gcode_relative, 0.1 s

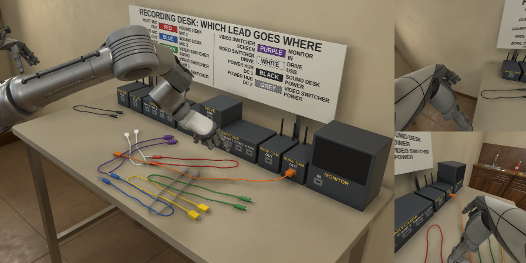R 665 -444 980, 42 4 -91, 11 -99 1, 73, tips 9 -10 133, 16 112 134, 6 47 80, -11 44 71. L 501 442 1092, 27 -33 -90, -77 -64 0, 104, tips 9 10 133, 25 -112 135, 6 -113 135, -11 -113 131. Base. Camera -207 -1187 1609, 65 61 -45, 68 -73 0

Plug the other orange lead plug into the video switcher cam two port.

T1 G91 G1 X0.0 Y-1.7 Z-0.8 A0.0 B0.0 C0.0 S73.2
T2 G91 G1 X0.0 Y-1.9 Z0.7 A0.2 B0.0 C0.0 S103.7
M100 (base) 0.0 -0.5 0.0
